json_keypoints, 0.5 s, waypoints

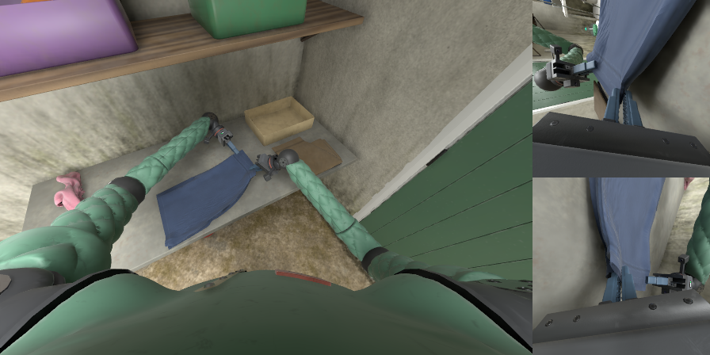R 659 66 885, 24 75 -62, 4 63 78, 4. L 771 156 881, -58 -65 -49, 47 22 -86, 8. Base. Head 0 55. Camera 136 2 1571, 57 0 -82, 0 -100 0
{"right": {"points": [629.8, -23.3, 959.3, 658.5, 58.7, 875.7, 659.5, 74.1, 894.6]}, "left": {"points": [840.8, 233.7, 940.1, 777.4, 159.0, 869.3, 764.1, 152.7, 893.6]}, "base": [0.0, 0.0, 0.000], "head": [0.000, 0.960]}

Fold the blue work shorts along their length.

{"right": {"points": [614.4, -13.9, 1012.5, 653.0, 50.3, 918.1, 651.3, 67.4, 931.5]}, "left": {"points": [832.6, 241.1, 970.9, 776.8, 155.0, 907.4, 763.8, 151.9, 927.8]}, "base": [0.0, -0.3, -0.001], "head": [0.003, 0.959]}
